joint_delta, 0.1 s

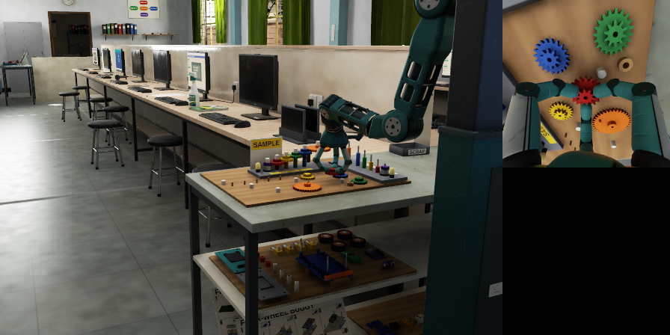R joints -16 9 94 -33 -81 -123, 472 51 812, 0 0 -100, -75 66 0, 24, tips 0 -21 136, 18 10 135, -17 10 135. Torso joints 714. Base. Camera -960 968 1241, 89 -38 -24, -40 -92 0

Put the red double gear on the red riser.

R562508534479428530485t500503498i494496497m505497497 B500500500
